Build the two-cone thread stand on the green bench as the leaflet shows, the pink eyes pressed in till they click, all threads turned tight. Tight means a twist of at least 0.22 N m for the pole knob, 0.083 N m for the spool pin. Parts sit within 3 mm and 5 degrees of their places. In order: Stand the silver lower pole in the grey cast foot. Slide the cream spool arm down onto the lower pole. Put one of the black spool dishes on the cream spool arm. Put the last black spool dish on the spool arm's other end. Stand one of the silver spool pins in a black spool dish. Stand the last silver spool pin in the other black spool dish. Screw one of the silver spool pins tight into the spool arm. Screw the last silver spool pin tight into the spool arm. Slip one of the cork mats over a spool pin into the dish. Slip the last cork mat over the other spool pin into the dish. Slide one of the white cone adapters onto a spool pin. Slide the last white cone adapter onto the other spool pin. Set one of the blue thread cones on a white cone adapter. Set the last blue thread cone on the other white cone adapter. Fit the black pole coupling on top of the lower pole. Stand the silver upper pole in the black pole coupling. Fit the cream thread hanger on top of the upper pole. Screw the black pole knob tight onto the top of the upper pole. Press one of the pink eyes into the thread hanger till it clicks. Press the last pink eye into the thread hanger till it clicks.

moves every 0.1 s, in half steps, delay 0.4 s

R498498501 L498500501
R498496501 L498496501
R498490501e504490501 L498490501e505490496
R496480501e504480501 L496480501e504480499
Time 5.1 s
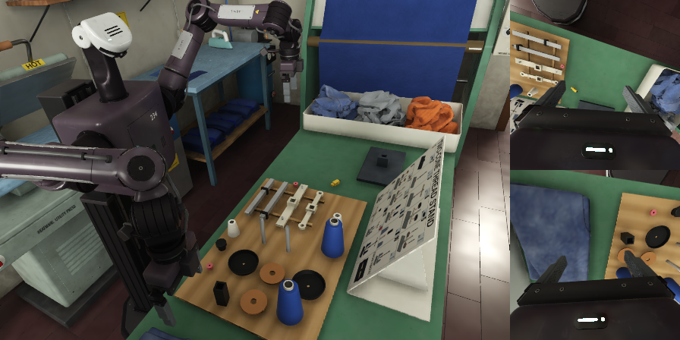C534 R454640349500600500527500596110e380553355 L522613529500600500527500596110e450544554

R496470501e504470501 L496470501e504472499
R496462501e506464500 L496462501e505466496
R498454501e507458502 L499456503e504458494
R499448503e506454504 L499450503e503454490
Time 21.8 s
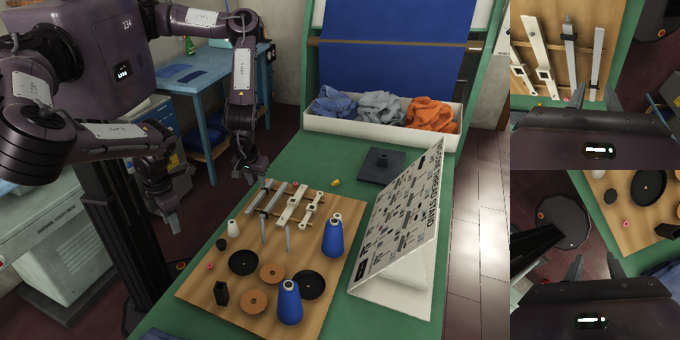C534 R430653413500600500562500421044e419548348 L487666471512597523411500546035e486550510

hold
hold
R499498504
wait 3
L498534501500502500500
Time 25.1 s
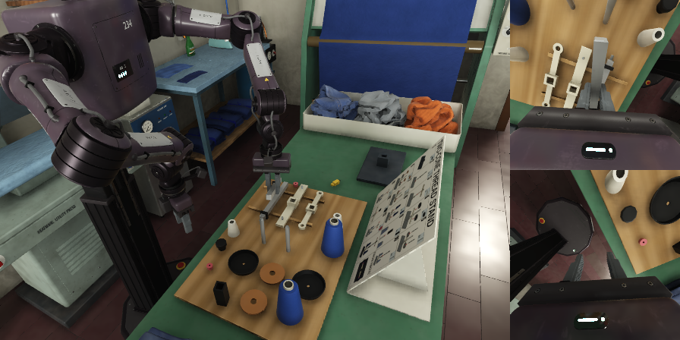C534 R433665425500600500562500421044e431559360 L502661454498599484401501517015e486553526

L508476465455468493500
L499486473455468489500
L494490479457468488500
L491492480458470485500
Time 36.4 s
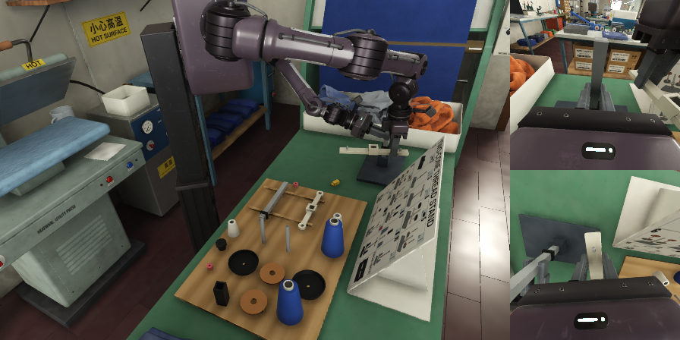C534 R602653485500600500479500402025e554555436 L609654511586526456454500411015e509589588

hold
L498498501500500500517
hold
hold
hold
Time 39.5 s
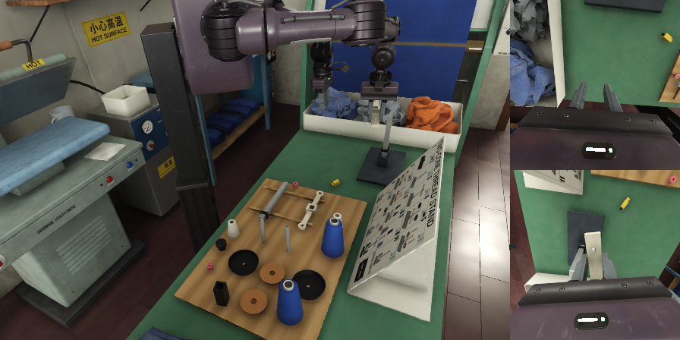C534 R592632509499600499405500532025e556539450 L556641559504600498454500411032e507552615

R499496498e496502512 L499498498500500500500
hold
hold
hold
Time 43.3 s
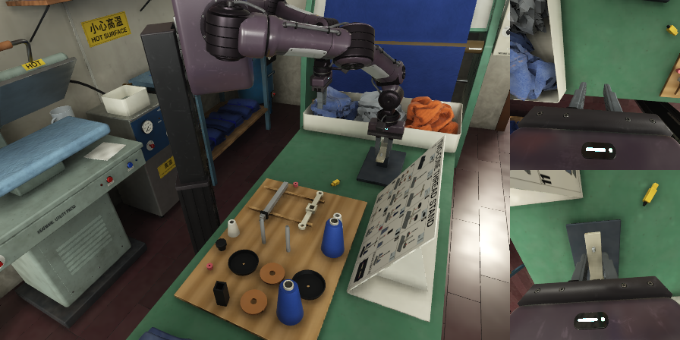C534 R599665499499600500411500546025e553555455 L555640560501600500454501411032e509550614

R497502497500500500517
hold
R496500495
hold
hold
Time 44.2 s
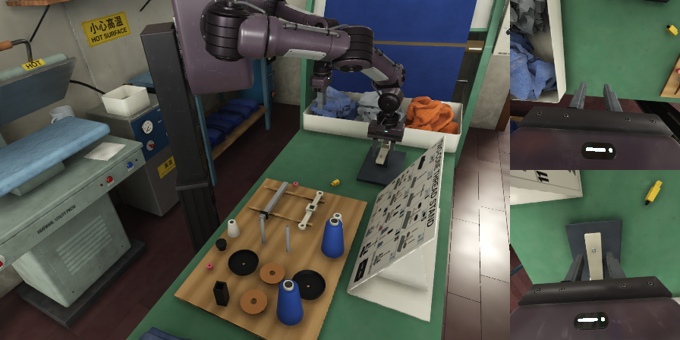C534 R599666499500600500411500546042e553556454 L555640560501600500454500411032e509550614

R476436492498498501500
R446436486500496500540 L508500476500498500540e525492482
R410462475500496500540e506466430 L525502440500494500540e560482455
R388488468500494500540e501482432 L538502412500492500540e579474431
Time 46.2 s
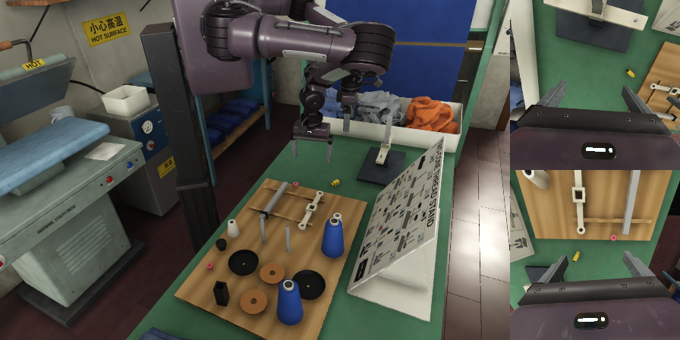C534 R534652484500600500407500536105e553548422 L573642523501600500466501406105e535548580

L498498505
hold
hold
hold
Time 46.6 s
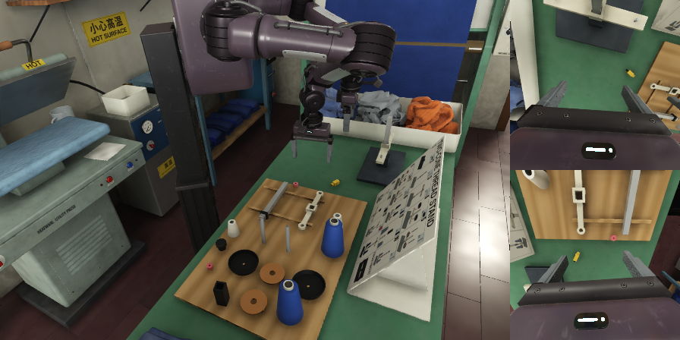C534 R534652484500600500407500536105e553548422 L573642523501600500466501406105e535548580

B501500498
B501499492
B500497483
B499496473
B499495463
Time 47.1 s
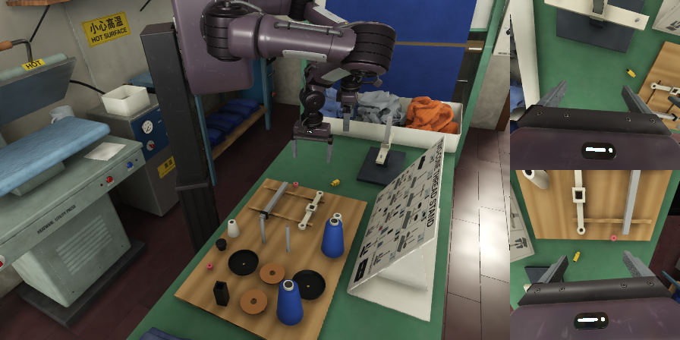C534 R534652484500600500407500536105e553548422 L573642523501600500466501406105e535548581

B499493454
B499492447
B498491441
B498490435
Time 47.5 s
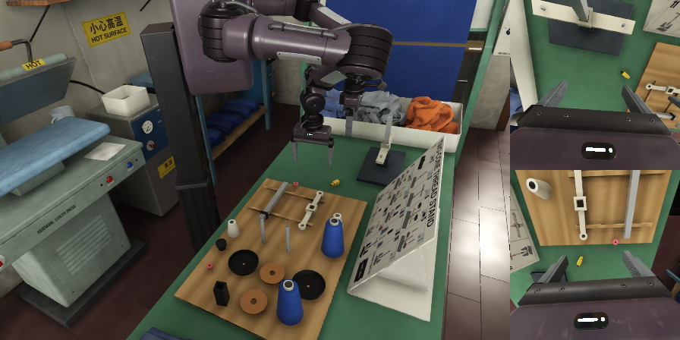C534 R534652478500600500409500542105e549548416 L575642515501600500460500408105e539548576

B498489430
B498489425
B498488422
B498488421
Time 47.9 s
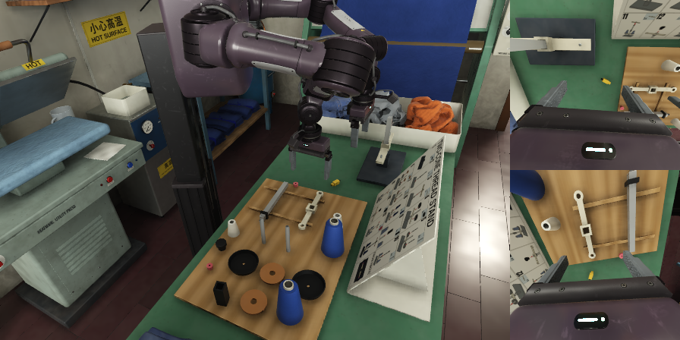C534 R529652461500600500418500557105e535548399 L576642491501600500445501416105e550548559

B497488420
B497488420
B498488422
B498489425
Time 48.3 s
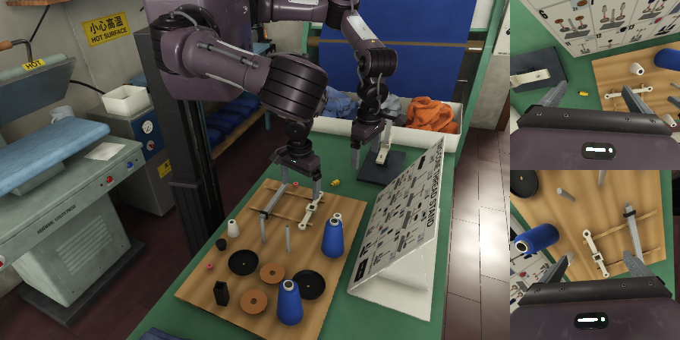C534 R519652440500600500433500574105e511548379 L571642458501600500427501431105e562548531

B498490429
B498490433
B499491439
B499492446
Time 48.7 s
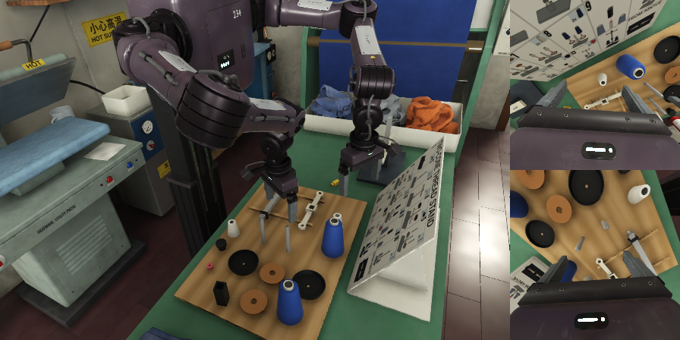C534 R503652421500600500453500588105e480548364 L558642426501600500413501451105e566548499

B499493454
B499494462
R501498504 B499496471
B499497480
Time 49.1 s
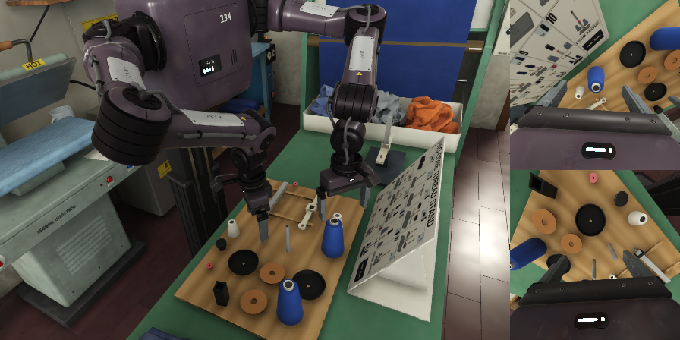C534 R487652409500600500471500596105e452548357 L542642403501600500405501469105e564548472

B500498490
hold
hold
hold
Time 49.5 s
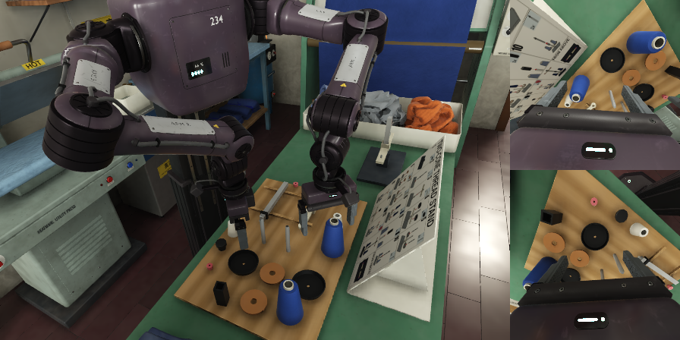C534 R477652404500600500481500598105e435548356 L531642392501600500402501479105e560548456

hold
hold
hold
hold
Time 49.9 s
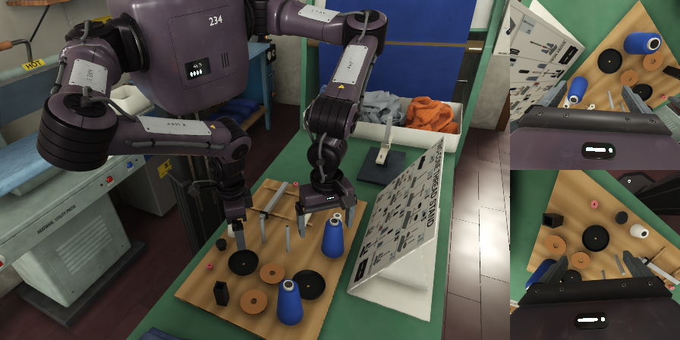C534 R477652404500600500482500598105e433547356 L530642391501600500402501480105e560548454

hold
hold
hold
R499532503
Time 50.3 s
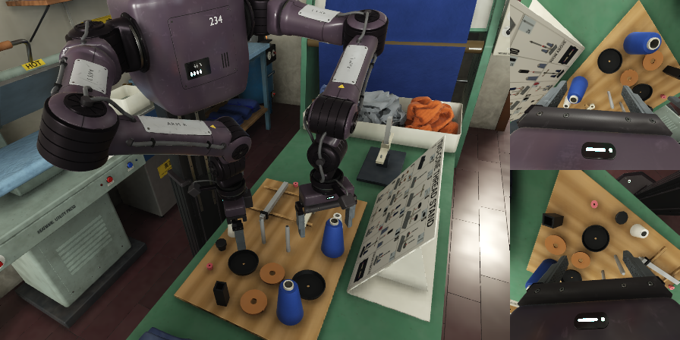C534 R476652404500600500482500598105e433547356 L530642391501600499402501480105e560548454

R497564503
R497576503
R499574503500502500500e511540513
R497572503e514536514
R497566503
R497560503
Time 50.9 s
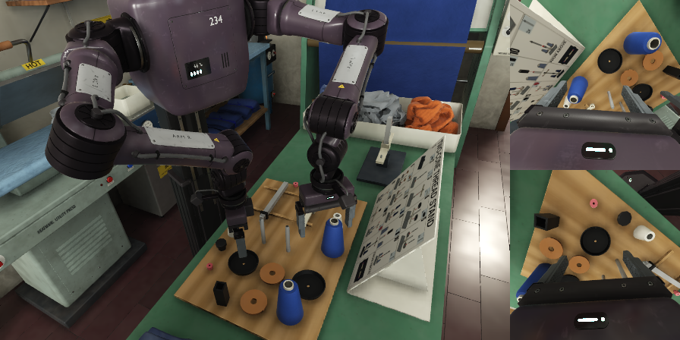C534 R476662404500600500482500598105e434552357 L530642391501600499402501480105e560548454

R499550503
R499534503
R501520502499500498460e496518506
R501508502499500498460e492512503
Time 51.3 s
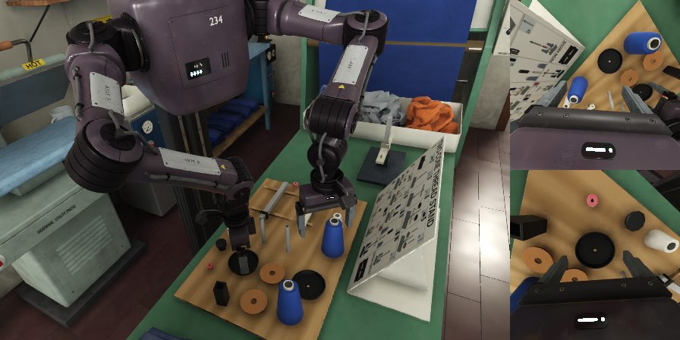C534 R476677404500600500483500599105e436561360 L530642391501600500402501480105e560548454

R498502501500500500460
hold
hold
R499498503500500500460
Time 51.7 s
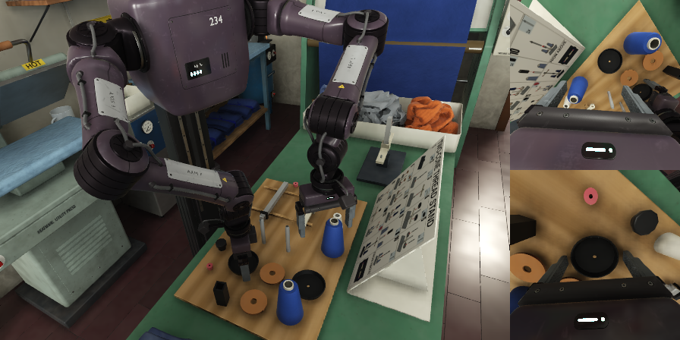C534 R476684404500600500483500599105e436566362 L530642391501600499402501480105e560548454

R499496503500500500490
R498490501498500501490
R501480497498500501490 L496504501
R512458485 L484534491
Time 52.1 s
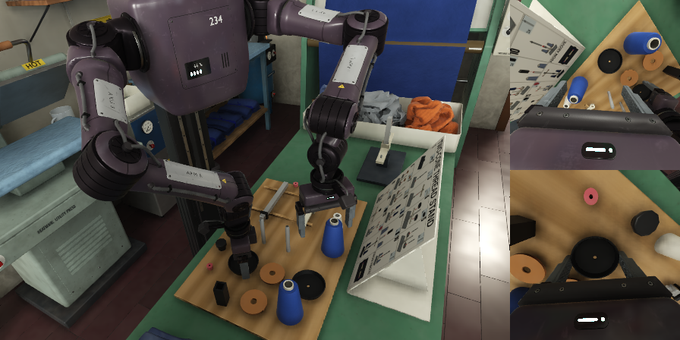C534 R476684404500600500483500599086e436567362 L530642391501600499402501480105e560548454

R521436469 L470566481
R531426444e490446478 L464580477500502500500
R534426424500498500500e488440479 L464578477
R524424415e477436479 L468566482
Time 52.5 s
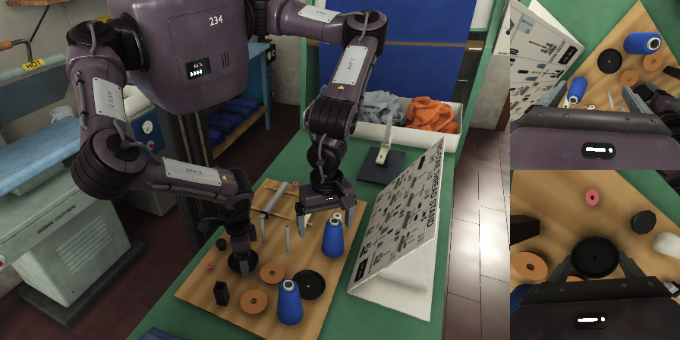C534 R476681403500600499483500599086e436566362 L530644391501600499402501480105e559548454

R505426415e465440481 L474550488
R486440428 L485530493498502501500
R477456444500500500500 L491516499
R479474467 L496504501500500500500
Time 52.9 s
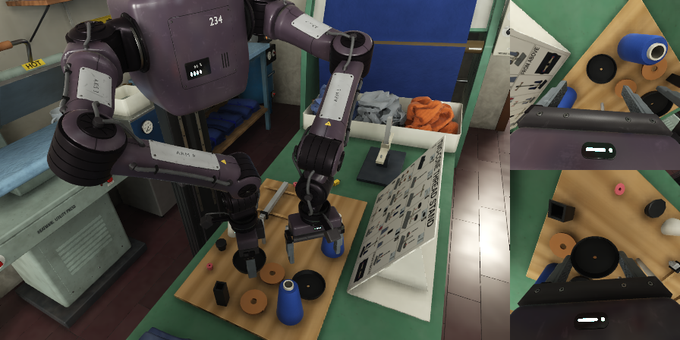C534 R483665389500600500482500598086e433555357 L522661385500600500402500481105e551557447

R487486483
R496494495
hold
hold
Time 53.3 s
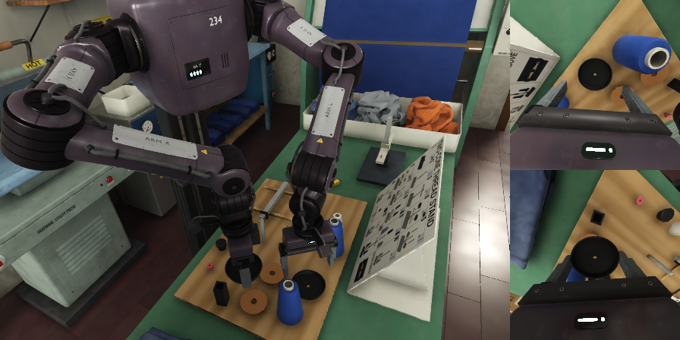C534 R480654374500600500482500598086e423544353 L519667384500600500402500482105e545562444

hold
hold
hold
L499500503
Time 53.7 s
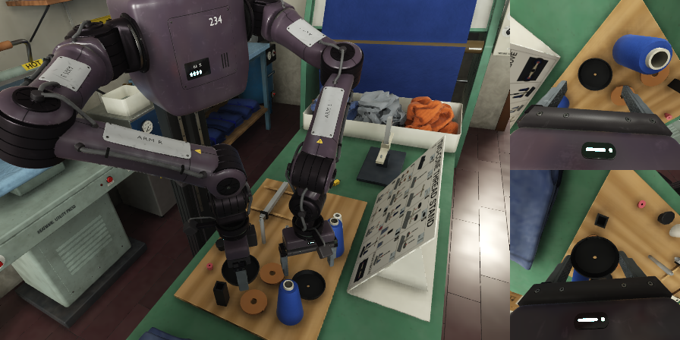C534 R479653373500600500482500598086e420543353 L519667384500600500402500482105e545562443

R501498504
hold
L499498504
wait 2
L501532502
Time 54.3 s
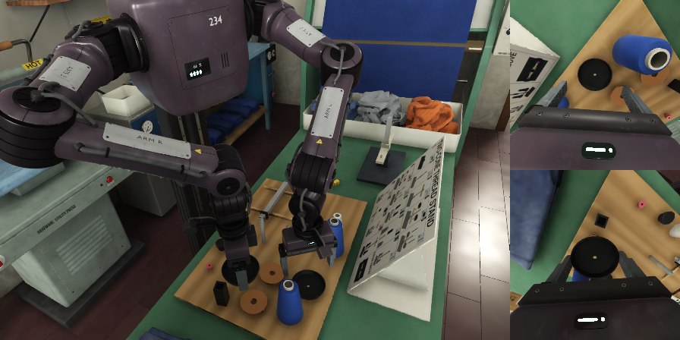C534 R479653373500600500482500598086e420543353 L519667383500600500402500482105e545562443

L500566500
L501572502498500501500
L501558502498500501500
L501538504
L499520504500500500460
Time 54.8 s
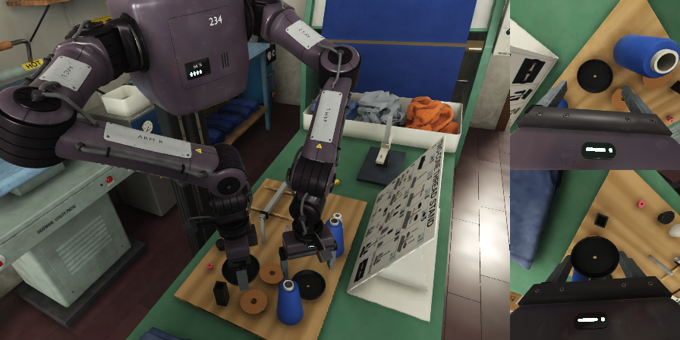C534 R479653373500600500482500598086e420543353 L519673384500600500402500482105e543563443

L501508504500500500460
L499500504498500501460
L501496502498500501460
L501498502500500500460
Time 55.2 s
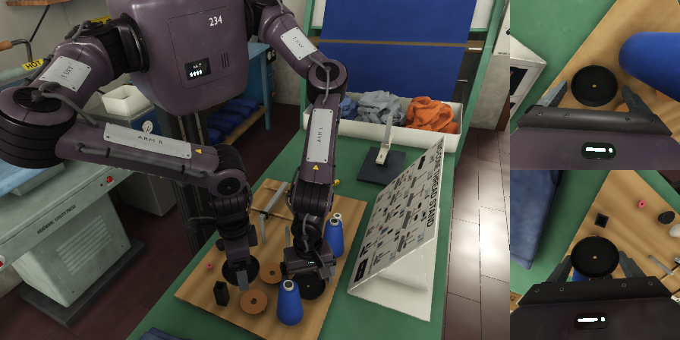C534 R479653373500600500482500598086e420543353 L519684383500600500402500482105e536571442

L499498504500500500490
L499496504500500500490
L501490504499500498490
L499478504
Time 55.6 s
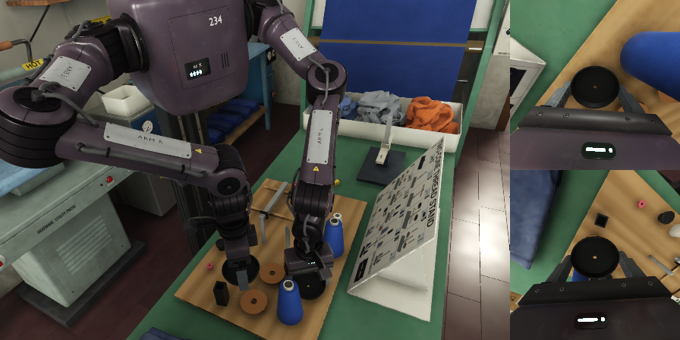C534 R479653373500600500482500598086e420543353 L519684383499600500402499482086e536571442

L501452515500508500500
L504426528501516502500
L506408547501528502500
R507496508 L512402562500536500500
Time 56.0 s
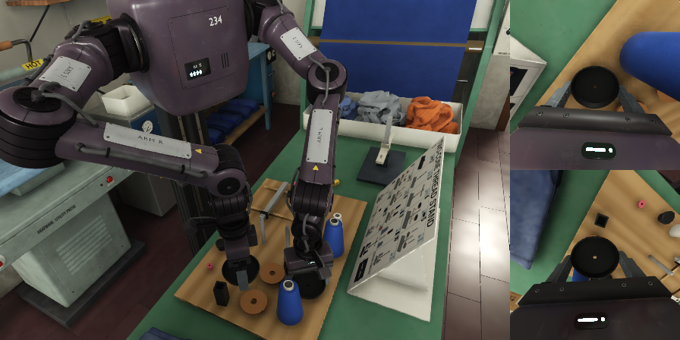C534 R479653373500600500482500598086e420543353 L519683383500600500402500482086e536571442

R541488519 L525402568500538500500
R580478532 L539408567503538501500
R599474538e597498522 L558418566503534501500
R600474540e598492528 L575428564502530499500
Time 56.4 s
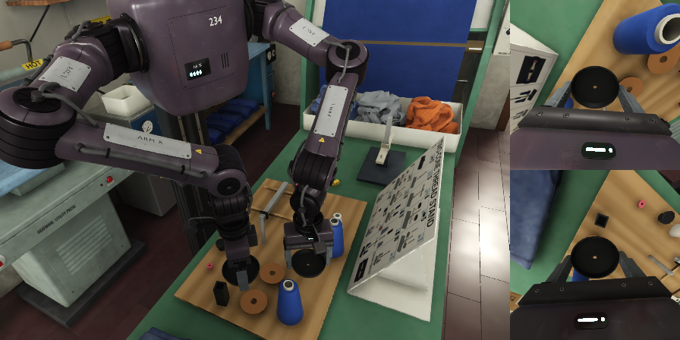C534 R480653373500600500482500598086e420543353 L520667390500600499400500498086e548562447

R597472539 L584436561500526500500e546442573
R593472538 L586440560501524502500
R578476533 L586442560503524501500
R560482525 L585444556502522499500
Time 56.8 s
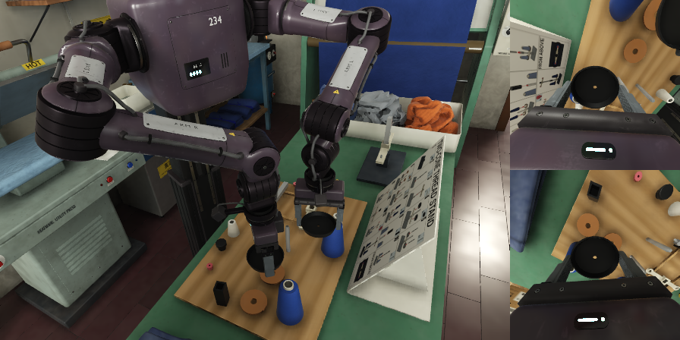C534 R497649379500600500482500598086e434543356 L530648404500600499403500524086e563548459

R537490514 L570452547502518499500
R518494508 L554462536502514499500
R503496503 L533476520499510498500
R497498499 L515486512499506498500
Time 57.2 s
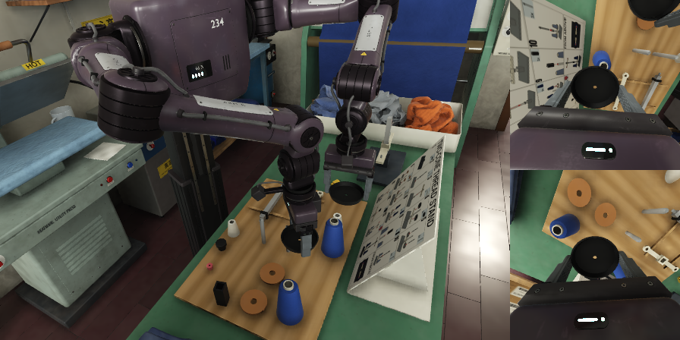C534 R516643387500600500482500598086e452543363 L550635417499600500409499542086e573536478

L504494505
hold
hold
hold
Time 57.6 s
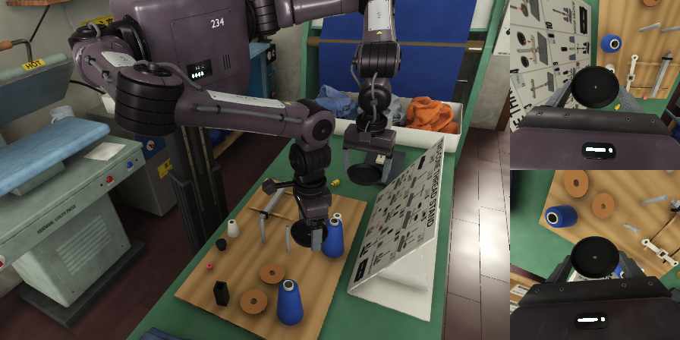C534 R520642388500600500482500598086e457543366 L561628423499600499414500550086e575532491

hold
hold
R494498500 L495498498
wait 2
R497498499
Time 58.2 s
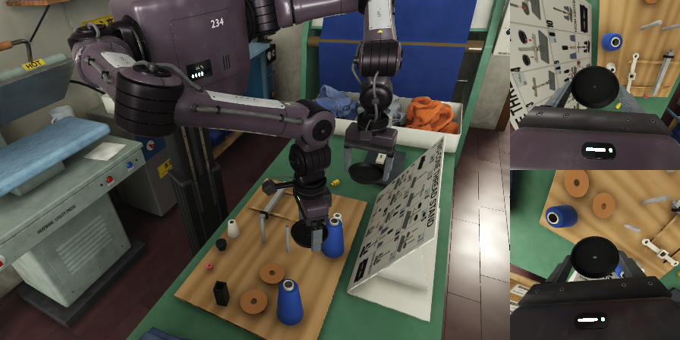C534 R520642388500600500482500598086e457543366 L561628424500600500414500551086e575531492

L496498501
hold
B500502506
B501504516
